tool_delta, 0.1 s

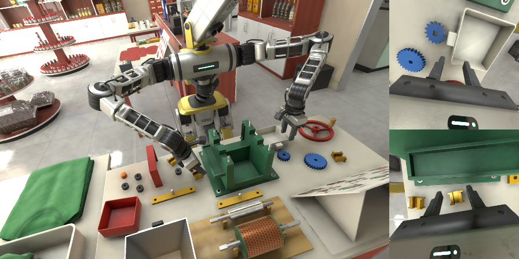R -46 606 502, 39 91 17, 41 0 -91, 57. L 346 587 634, 0 100 0, -26 0 97, 44. Base. Camera 661, -7 63 77, 99 11 0

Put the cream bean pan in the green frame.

R497499505 L506497500 B500500500
